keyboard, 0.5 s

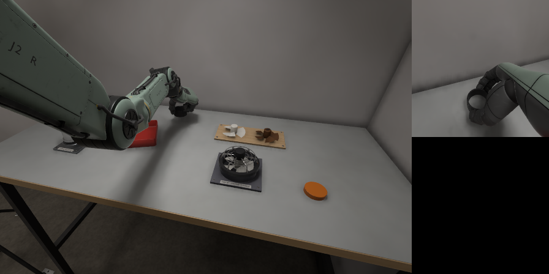R -111 403 857, -27 88 40, 82 0 57, 53, tips 20 20 149, 30 92 150, 8 92 150, -13 48 74. Base. Camera 1312, 1 54 84, 100 -1 0

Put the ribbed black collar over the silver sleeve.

> a75 r54 s53 q6 x15 thumb 0 1 -1 ring 0 1 -4
